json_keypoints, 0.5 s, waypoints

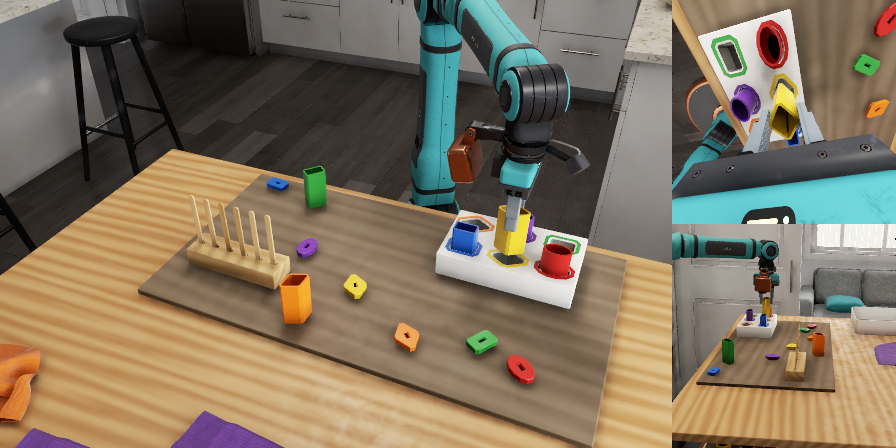R 430 362 1021, 0 0 -100, 98 22 0, 35. Camera 1287 686 1652, -62 -52 -59, -62 78 -4
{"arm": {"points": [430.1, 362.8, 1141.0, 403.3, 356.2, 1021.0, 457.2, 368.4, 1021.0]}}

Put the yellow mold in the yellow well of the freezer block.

{"arm": {"points": [429.7, 363.4, 1135.2, 407.7, 358.0, 1015.2, 451.9, 367.9, 1015.2]}}
